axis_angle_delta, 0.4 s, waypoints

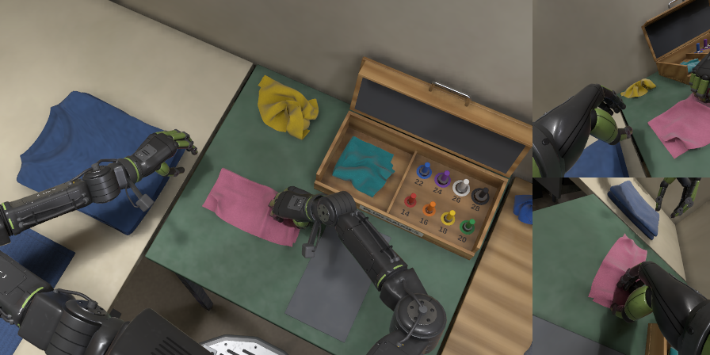R 481 40 855, 1 0 -100, -2 100 -1, 34, tips 15 22 124, 21 70 125, 4 72 125, -13 72 122, -28 74 110. L 476 302 970, 35 -31 -88, -91 12 -40, 36, tips 15 -21 124, 21 -72 126, 4 -72 125, -12 -73 121, -28 -75 109. Base. Camera 84 -174 2371, 29 19 -94, 45 -89 -4

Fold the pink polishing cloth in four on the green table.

right position: 0.0 0.0 -0.3; rotation: 1.00 -0.04 -0.06 1.3; gripper: 3.5; thumb: 0.0 0.0 0.0; index: 0.0 0.4 0.1; middle: 0.0 0.0 0.1; little: 0.0 0.0 0.0
left position: 0.0 0.0 0.0; gripper: 3.6; thumb: 0.0 0.0 0.0; index: 0.0 0.0 0.0; middle: 0.0 0.0 0.1; ring: 0.0 0.0 0.0; little: 0.0 0.0 0.0
base: 0.0 0.0 0.0
